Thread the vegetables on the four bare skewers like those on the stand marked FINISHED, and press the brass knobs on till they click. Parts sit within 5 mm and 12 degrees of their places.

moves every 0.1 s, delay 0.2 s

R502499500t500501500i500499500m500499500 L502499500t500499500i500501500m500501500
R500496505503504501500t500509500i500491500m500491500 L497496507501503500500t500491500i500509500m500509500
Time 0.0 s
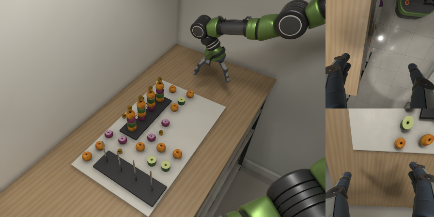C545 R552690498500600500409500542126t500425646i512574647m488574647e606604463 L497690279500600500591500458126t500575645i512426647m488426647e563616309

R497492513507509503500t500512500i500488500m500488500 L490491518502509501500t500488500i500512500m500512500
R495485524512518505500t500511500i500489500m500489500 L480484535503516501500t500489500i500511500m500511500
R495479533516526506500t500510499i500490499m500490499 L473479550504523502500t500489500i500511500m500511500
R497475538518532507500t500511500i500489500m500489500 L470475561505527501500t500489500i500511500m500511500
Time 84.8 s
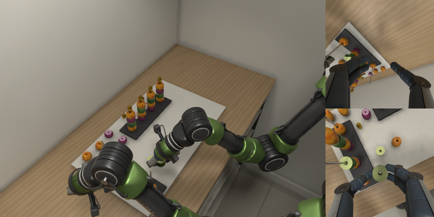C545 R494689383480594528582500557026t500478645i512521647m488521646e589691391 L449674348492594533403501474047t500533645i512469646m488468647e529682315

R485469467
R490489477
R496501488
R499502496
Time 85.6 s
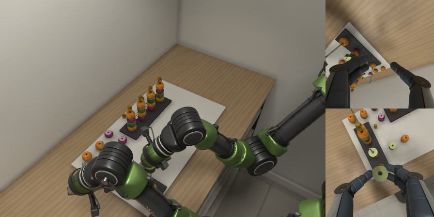C545 R487676368480594528582500557026t500478645i512521647m488521646e574681381 L449674348492594533403501474047t500533645i512469646m488468647e529682315

R501509501
R502522501
R502536501
R502551501
R502557501
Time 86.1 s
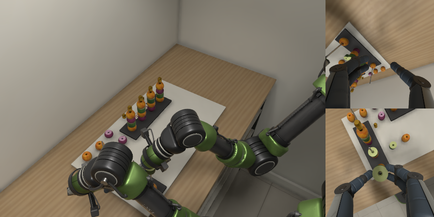C545 R487679368480594528582500557026t500478645i512521647m488521646e575682382 L449674348492594533403501474047t500533645i512469646m488468647e529682315

R502552500
R502540500t500506498i500495498m500496498
R501525500t500502500i500498500m500499500
Rt500499500i500501500m500501500 L500500502
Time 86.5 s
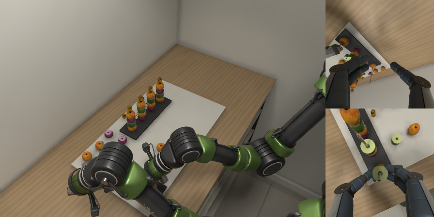C545 R487694368481594528582500557026t500478645i512521647m488521646e584688385 L449674348492594533403501474047t500533645i512469646m488468647e529682315

R501502500t500498500i500502500m500502500 L496503512
R501494501500501500500t500497500i500503500m500503500 L490507526
R503482505499502499500t500496500i500504500m500504500 L484512542
R504471512497503499500t500493500i500507500m500507500 L479515553
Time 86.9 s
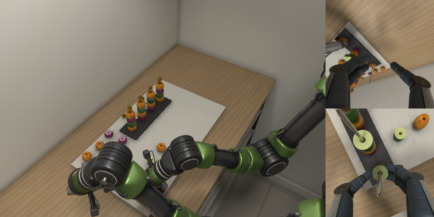C545 R487703368480594528582500557029t500476645i512522647m488523647e587689386 L448674349492594533403501474047t500533645i512469646m488468647e528682315

R508466527494506498500t500495500 L476517559500500501500
R512466541492509497500m500503500 L475518561
R516468551490511495500t500498500m500502500 L475518562
R517469554489512495500t500499500 L475518562500500501500
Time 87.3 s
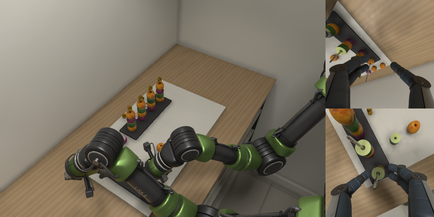C545 R488697370482595527583500555039t500471645i512527647m488527647e584688386 L442679362492594533403501474047t500533645i512469646m488468647e526678322

R517470555489512495500 L475519561
R516470555489512495500 L476523559
R516471555489512494500 L478530554
R516472553489512495500 L482537546
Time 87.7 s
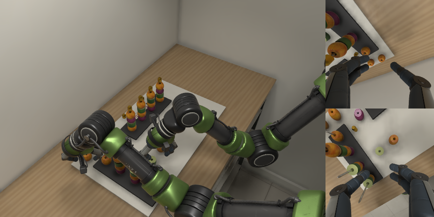C545 R493685389490598515591502542044t500469645i512530647m488530647e580687394 L431686385492594533403501474047t500533645i512469646m488468647e520670332

R514477545491510495500 L488539531
R511484534493508497500 L495535516
R507491519 L499523505
R504496508
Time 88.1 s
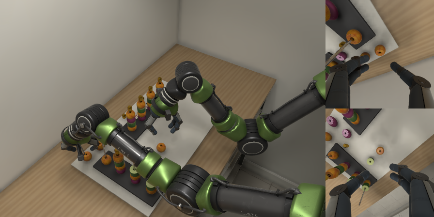C545 R498676407498600503596501529044t500469645i512530647m488530647e575683404 L424698402492594532403501474047t500533645i512469646m488468647e516660340

hold
hold
hold
hold
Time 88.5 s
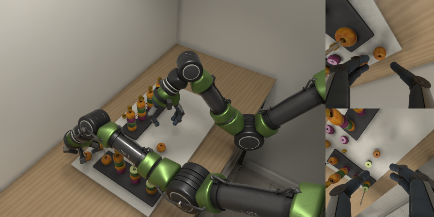C545 R499674412500600500597500525044t500469645i512530647m488530647e573682407 L423704403491594533403500474047t500533645i512469646m488468647e516660341

hold
hold
L500498498
hold
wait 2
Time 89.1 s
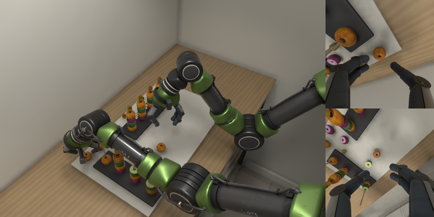C545 R499674412500600500597500525044t500469645i512530647m488530647e573682407 L423704403491594533403500474047t500533645i512469646m488468647e516660341

hold
R495510494 L501506500
R488522488 L501513500
R480538480500500499500 L501522500
R475547475 L501526499t500496500i500504500m500505500
